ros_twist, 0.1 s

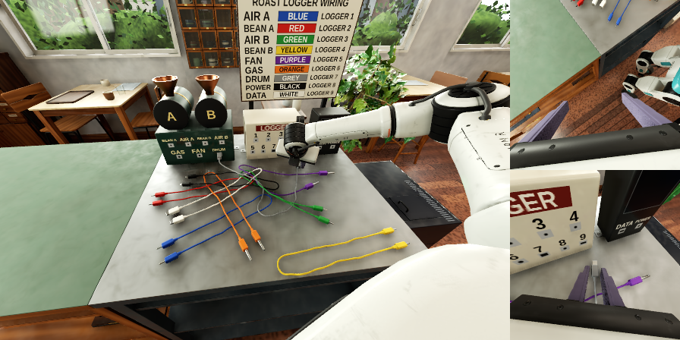R 553 -466 861, 37 -49 -79, -80 -60 0, 27. L 327 392 1021, 16 -20 -97, -77 -64 0, 128. Base. Head -29 40. Camera 144 -41 1302, 67 -37 -64, -49 -87 0

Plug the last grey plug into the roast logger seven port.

right_twist: {linear: {x: 0.000, y: -0.006, z: -0.005}, angular: {x: 0.00, y: 0.00, z: 0.00}}
right_gripper: {position: 0.027}
left_twist: {linear: {x: 0.000, y: 0.000, z: 0.000}, angular: {x: 0.00, y: 0.00, z: 0.00}}
left_gripper: {position: 0.128}
cmd_vel: {linear: {x: 0.000, y: 0.000}, angular: {z: 0.00}}
head: {pan: 0.00, tilt: 0.00}
